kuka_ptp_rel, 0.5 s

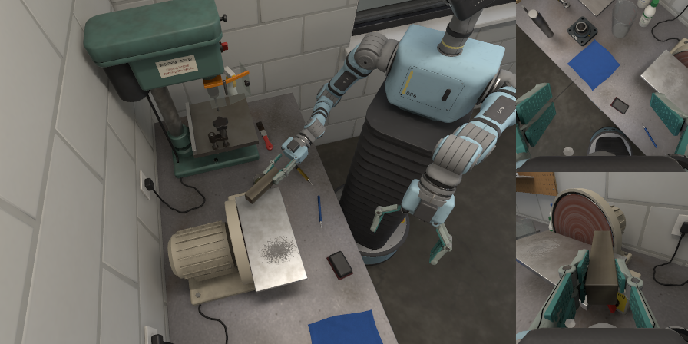R joints -9 25 121 -15 -40 39, 478 -343 225, 96 -21 -19, -21 -98 2, 34. L joints 93 -15 42 -7 -105 12, 621 85 468, 50 0 -87, 0 -100 0, 120. Torso joints 492. Camera 978 -12 1178, -43 -34 -84, -53 85 -7

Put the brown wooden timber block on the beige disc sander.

R: PTP_REL {A1 17.18, A2 -12.11, A3 -19.89, A4 24.40, A5 7.89, A6 -35.59}
R: GRIP(0.0)
L: PTP_REL {A1 0.04, A2 -0.04, A3 -0.08, A4 -0.02, A5 0.04, A6 0.03}
